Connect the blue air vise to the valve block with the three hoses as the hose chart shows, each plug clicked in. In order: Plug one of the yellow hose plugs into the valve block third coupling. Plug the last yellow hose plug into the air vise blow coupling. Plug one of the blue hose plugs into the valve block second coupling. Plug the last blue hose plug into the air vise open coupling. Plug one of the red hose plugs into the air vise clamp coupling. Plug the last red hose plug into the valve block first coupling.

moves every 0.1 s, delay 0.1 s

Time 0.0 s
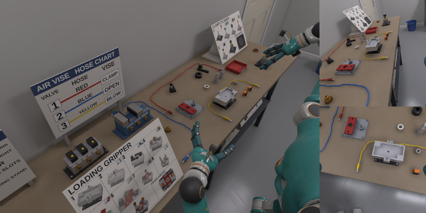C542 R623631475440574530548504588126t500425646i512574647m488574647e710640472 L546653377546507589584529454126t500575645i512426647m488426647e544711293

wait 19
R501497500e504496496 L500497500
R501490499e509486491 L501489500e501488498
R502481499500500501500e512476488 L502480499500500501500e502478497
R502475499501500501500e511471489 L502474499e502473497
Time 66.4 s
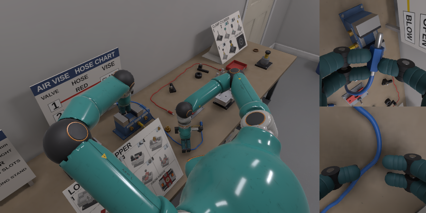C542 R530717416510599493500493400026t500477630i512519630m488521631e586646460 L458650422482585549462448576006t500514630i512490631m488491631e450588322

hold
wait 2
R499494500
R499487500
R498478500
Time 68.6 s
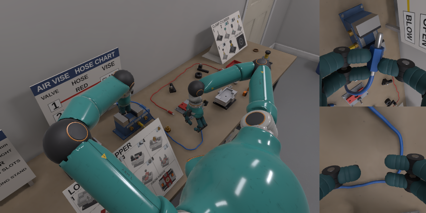C542 R542701434505600496567494426026t500478630i512521631m488521630e609631456 L457650422482585549462448576006t500514630i512490631m488491631e450588322

R510500516500483501500
R510499516501483501500
R511499516501483501500
R511499516501483502500
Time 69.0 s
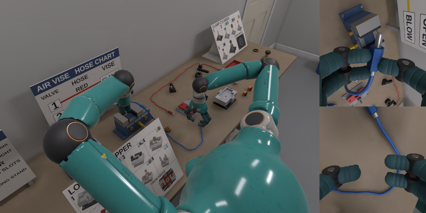C542 R546701441504600498584495446026t500478630i512521631m488521630e616629453 L457650422482585549462448576006t500514630i512490631m488491631e450588322

R511500515500482502500
R511500515500482501500
R510499515501483501500
R509499514501485501500
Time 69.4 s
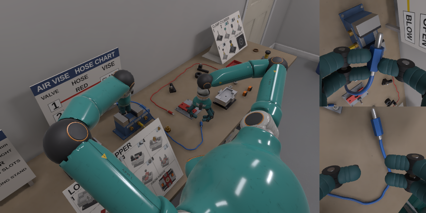C542 R551701448502600499595498470026t500478630i512521631m488521630e622625449 L458650422482585549462448576006t500514630i512490631m488491631e450588322

R508500512501487501500
R507500510501490500500
R506500508500492500500
R504500505500494500500
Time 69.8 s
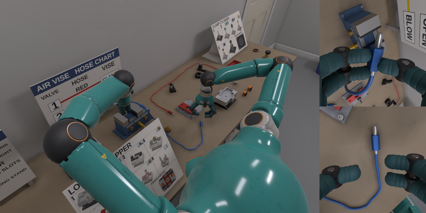C542 R554700453501600500599499487026t500478630i512521631m488521630e625623446 L458650422482585549462448576006t500514630i512490631m488491631e450588322

R502500503500496500500
R501500502
hold
hold
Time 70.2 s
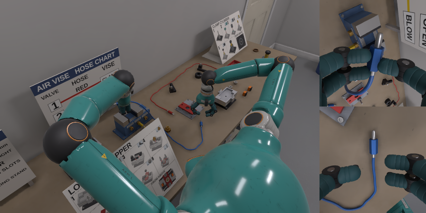C542 R555700454501600500600499492026t500478630i512521631m488521630e626622446 L458650422482585549462448576006t500514630i512490631m488491631e450588322

hold
R500506499500501501500
R500513498500502501500
R501522497500504500500
R501528496501505500500
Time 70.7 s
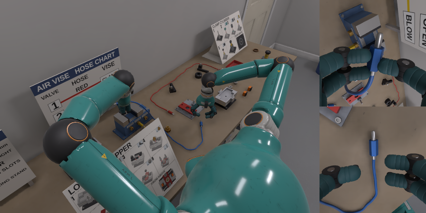C542 R555704454500600500600500490026t500478630i512521631m488521630e626623446 L458650422482585549462448576006t500514630i512490631m488491631e450588322

R501528496501504500500
R501525498500502500500
R501521500
R500517500
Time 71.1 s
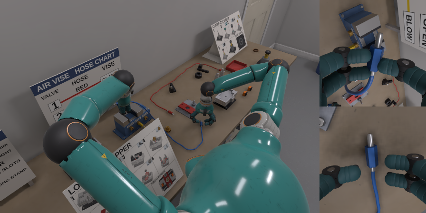C542 R556716453500600500599500485026t500478630i512521631m488521630e624628448 L458650422482585549462448576006t500514630i512490631m488491631e450588322

R500512499
R500508500
hold
R500501500
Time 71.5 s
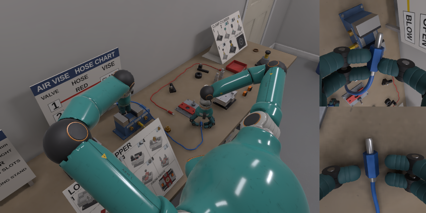C542 R556721453500600500599500485026t500478630i512521631m488521630e623630449 L458650422482585549462448576006t500514630i512490631m488491631e450588322

Rt500505500i500496500m500496500
Rt500506500i500495500m500495500
Ri500495500
Rt500503500i500495500m500495500
Rt500502500i500495500m500495500
